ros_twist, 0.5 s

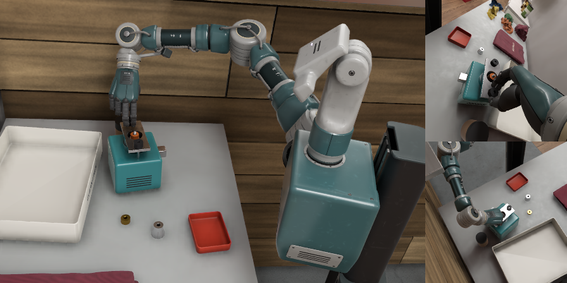R 543 -305 171, -2 1 -100, -19 98 1, 24, tips 15 27 124, 24 66 125, 6 66 126, -10 40 66, -21 39 60. Base. Camera 183 781 953, 9 -80 -59, -98 -19 11

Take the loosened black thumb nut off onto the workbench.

twist: {linear: {x: 0.003, y: 0.005, z: 0.000}, angular: {x: 0.00, y: 0.01, z: -1.07}}
gripper: {position: 0.005}
thumb: {thumb_x: 0.002, thumb_y: 0.007, thumb_z: -0.001}
index: {index_x: 0.000, index_y: -0.005, index_z: 0.001}
middle: {middle_x: 0.000, middle_y: -0.006, middle_z: 0.000}
ring: {ring_x: 0.000, ring_y: 0.000, ring_z: 0.000}
little: {little_x: 0.000, little_y: 0.000, little_z: 0.000}
cmd_vel: {linear: {x: 0.000, y: 0.000}, angular: {z: 0.000}}
